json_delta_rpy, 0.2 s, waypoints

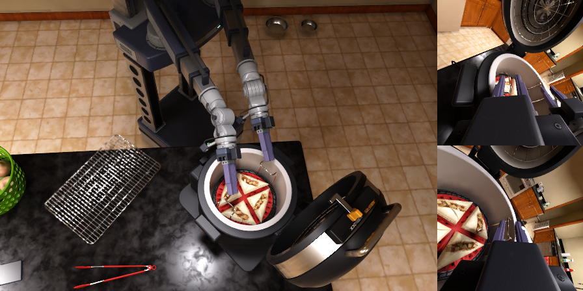R 698 -509 264, 70 -59 -40, -14 -67 73, 22. L 715 -336 266, 75 -53 -39, -15 -72 68, 22. Camera 885 -857 1299, -28 38 -88, 76 65 4

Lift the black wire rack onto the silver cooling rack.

{"right": {"position": {"x": 8.9, "y": -15.4, "z": -14.7}, "rotation": {"roll": 2.4, "pitch": 2.7, "yaw": 0.1}}, "left": {"position": {"x": 9.2, "y": -14.1, "z": -15.2}, "rotation": {"roll": 2.3, "pitch": 3.3, "yaw": 0.1}}}
